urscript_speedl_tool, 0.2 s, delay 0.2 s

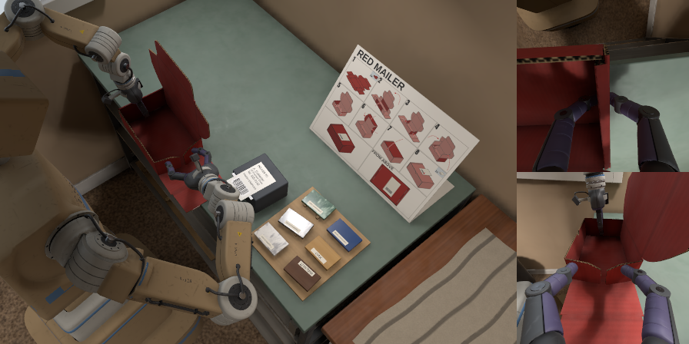R -212 1135 767, -52 35 78, 83 0 56, 66, tips 0 -47 147, 0 35 147. L -367 1202 990, 13 99 9, -56 0 83, 2, tips 0 12 144, 0 -7 144. Base. Camera 1985, 0 84 53, 100 0 0

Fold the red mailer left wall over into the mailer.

speedl(in_tool([0.111, -0.017, 0.230, 0.00, -0.12, 0.01]), a=5) # right
rq_move(151) # right
set_thumb([0.000, 0.022, -0.006]) # right
set_index([0.000, 0.003, 0.000]) # right
speedl(in_tool([-0.001, 0.003, 0.002, 0.00, 0.00, 0.00]), a=5) # left
rq_move(255) # left
set_thumb([0.000, 0.000, 0.000]) # left
set_index([0.000, 0.000, 0.000]) # left
set_base([0.000, 0.000, 0.00])
